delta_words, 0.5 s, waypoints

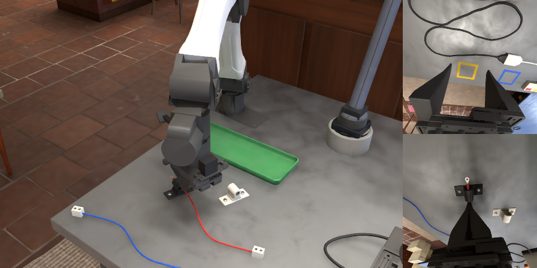R -38 602 689, 2 100 -3, 79 0 61, 0. L 303 511 383, 1 100 0, 79 -1 -61, 75. Camera 1495, 0 57 82, 100 0 0

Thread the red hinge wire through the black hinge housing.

R left 2 near 1 tipleft 1 open 38 L right 0
